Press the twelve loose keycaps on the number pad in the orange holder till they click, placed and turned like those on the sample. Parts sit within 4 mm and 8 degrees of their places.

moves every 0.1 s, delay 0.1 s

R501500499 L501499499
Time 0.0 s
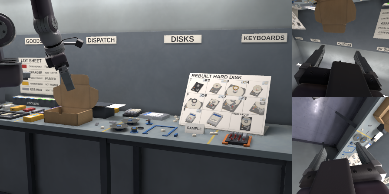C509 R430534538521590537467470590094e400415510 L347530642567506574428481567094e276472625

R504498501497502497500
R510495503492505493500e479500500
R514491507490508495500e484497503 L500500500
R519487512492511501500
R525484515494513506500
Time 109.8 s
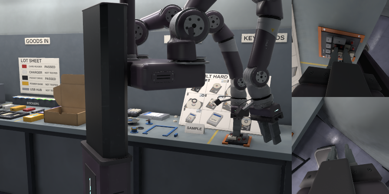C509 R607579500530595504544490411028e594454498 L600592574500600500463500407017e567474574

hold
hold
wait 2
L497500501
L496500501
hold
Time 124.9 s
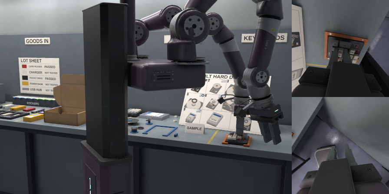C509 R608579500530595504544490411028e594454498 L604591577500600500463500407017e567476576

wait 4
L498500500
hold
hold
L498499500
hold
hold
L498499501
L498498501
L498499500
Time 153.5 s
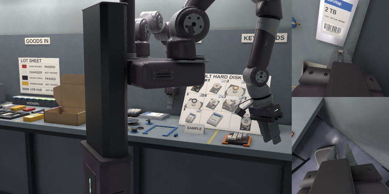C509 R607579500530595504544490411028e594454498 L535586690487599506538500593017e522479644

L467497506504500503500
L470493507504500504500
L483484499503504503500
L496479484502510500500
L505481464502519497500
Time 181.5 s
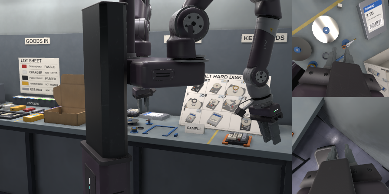C509 R607579500530595504544490411028e593454498 L495579645503596529585482550027e493456635

L442500483498461496500
L441501482499461497500
L442503481496462497500
L443508481489465495500
L450516482484471492500
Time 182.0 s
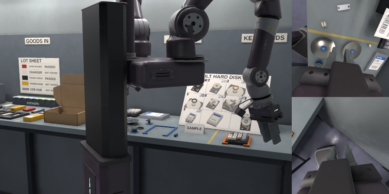C509 R607579500530595504544490411028e593454498 L464580636493597522527480594027e465456630

L462529486485480492500
L475534491489488494500
L489526496
L498514499498499500500
Re501500500 L501505500e505507497
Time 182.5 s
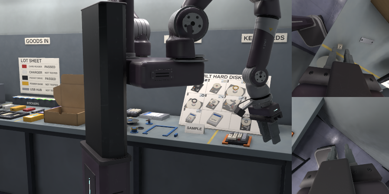C509 R607579500530595504544490411028e593454498 L446593630501600500494500600027e448467627

hold
hold
hold
hold
L499501499500501500500
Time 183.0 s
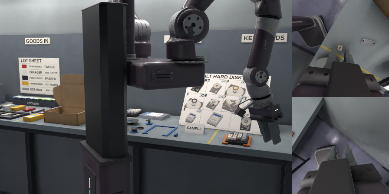C509 R607579500530595504544490411028e593454498 L446595630500600500494500600027e449469626

L499502498
L499503498500502500500
L499503498
L499503499
L500503499
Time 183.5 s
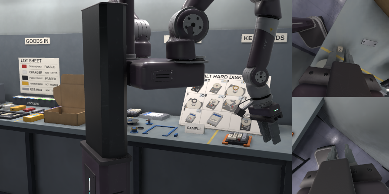C509 R607579500530595504544490411028e593454498 L446596629500600500496500600027e448470626

L501504499
L501504499
L500504500
L500504500
L500504499
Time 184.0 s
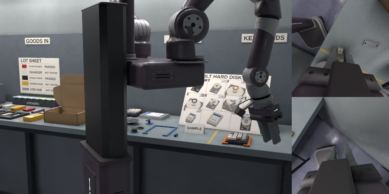C509 R607579500530595504544490411028e593454498 L446599629500600500496500600027e448472627

L500499499
hold
hold
hold
hold
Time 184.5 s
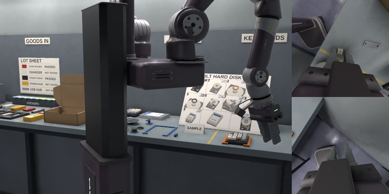C509 R607579500530595504544490411028e593454498 L446599629500600500496500600027e448473627

hold
L500499499500500500486
hold
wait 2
L500499500500500500495
L500494500
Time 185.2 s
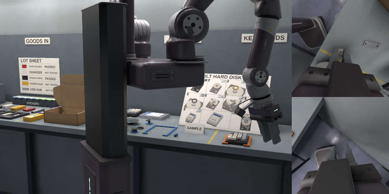C509 R607579500530595504544490411028e593454498 L446599629500600500496500600017e448473627

L501487500
L501476499501501500500
L503466500502501501500
L519463504507503504500
L540466508514507508500
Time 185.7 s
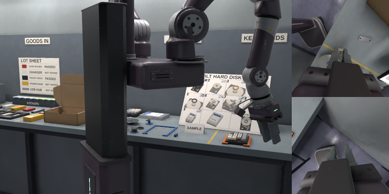C509 R607579500530595504544490411028e593454498 L447587630498600503498497600017e450463625

L556477512515513507500
L564488513511518503500
Re499500500 L567496513506522499500e556501522
L568499512503524497500
L569500509502524497500
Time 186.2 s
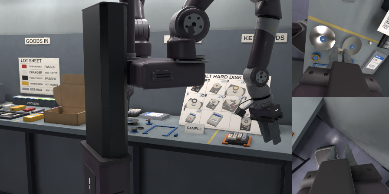C509 R608579500530595504544490411028e593454498 L478579637495597522527480594017e476454631

L568500505502524497500
L569499501502526497500
L568500497503528497500
L568500492503529497500
L567500487503529497500
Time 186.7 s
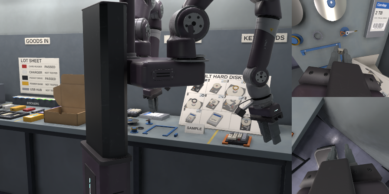C509 R607579500530595504544490411028e593454498 L515579638509596525566475571017e509455631

L565499481503528497500
L563499475502527498500
L561500469501528498500
L559500464501530499500
L555500459501528499500
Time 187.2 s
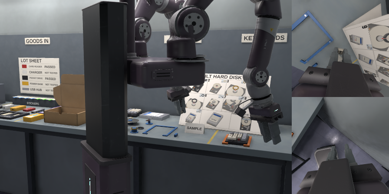C509 R607579500530595504544490411028e593454498 L549579626523595521591472529017e534455616

L553499456500526499500
L550499453500524499500
L548500450500525499500
L546501448499524500500
L544502448498521503500
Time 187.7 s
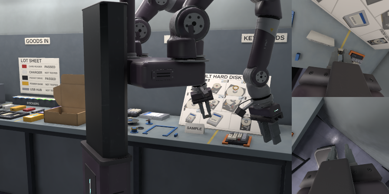C509 R607579500530595504544490411028e593454498 L576579602530595511595472485017e550456595

L532503461498514505500
L517504477498507506500
L509505487498503507500
L508504490498502508500
L508503489498502508500
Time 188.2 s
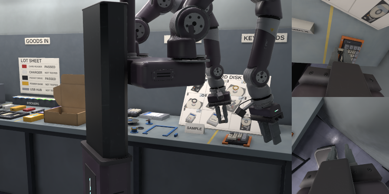C509 R607579500530595504544490411028e593454498 L589581587521598503593481469017e557459583

L508504488499501507500
L507504488499501507500
L506504490499501508500
L507509490499502508500
L506517491499504507500
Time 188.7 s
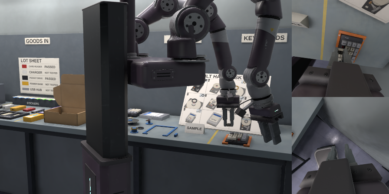C509 R607579500530595504544490411028e593454498 L594584581506600501594494467017e561463579

L504517493500504505500
L501509497500502502500
hold
hold
hold
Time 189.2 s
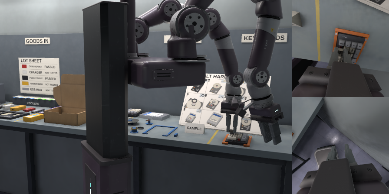C509 R607579500530595504544490411028e593454498 L596590579500600500593500463017e564471577

hold
hold
L500501501
L500502502
L500502502
L500501502
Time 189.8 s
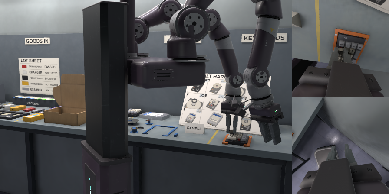C509 R607579500530595504544490411028e593454498 L596590579500600500593500463017e564472577

L500502501
L499504501
L499504500
L498504500
hold
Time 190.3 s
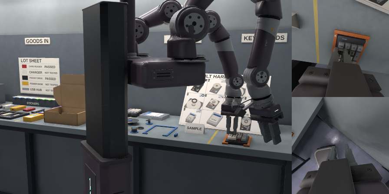C509 R607579500530595504544490411028e593454498 L596592580500600500593500463017e564474578

L499499500
hold
hold
hold
hold
hold
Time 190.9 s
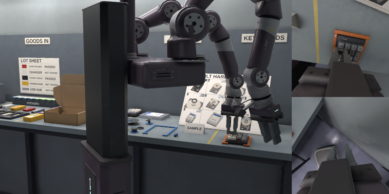C509 R607579500530595504544490411028e593454498 L596592580500600500593500463017e564474578

L499500501500500500510
L499500501500500500504
hold
hold
L498499501
L498497500
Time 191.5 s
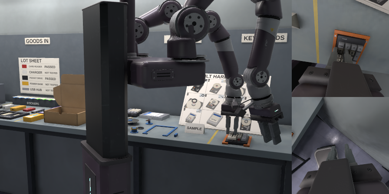C509 R607579500530595504544490411028e593454498 L596592580500600500593500463021e564474578

L499495500
L499493500
L499493500
hold
hold
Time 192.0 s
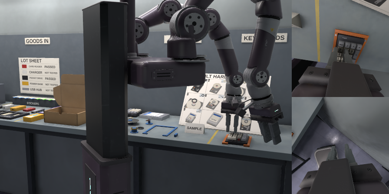C509 R607579500530595504544490411028e593454498 L596590580500600500593500463021e564471578

L499499501
hold
L499499500500500500479
hold
hold
hold
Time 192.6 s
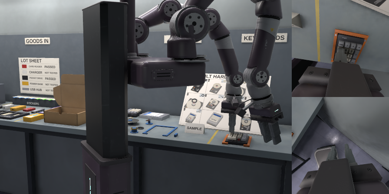C509 R607579500530595504544490411028e593454498 L596590580500600500593500463000e564471578

L498500501
L498503500
L498506499
L499509500
L499511500
L498510500
